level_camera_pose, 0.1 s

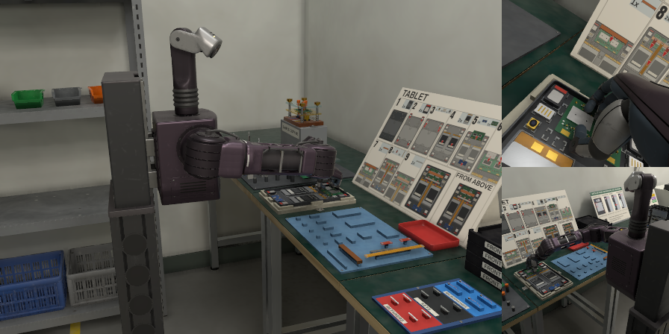R 249 551 1580, -6 97 24, 95 -1 31, 11, tips 14 22 91, 15 55 92, 6 37 58, -8 34 52, -18 33 47. Base. Camera 565, -1 28 96, 100 2 0
R562638645494597524595499531011t500500500i500500500m500500500r500500500l500500500 B500500500

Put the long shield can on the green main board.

R562634640494597524595499531012t500499500i499502501m500500501l500500501
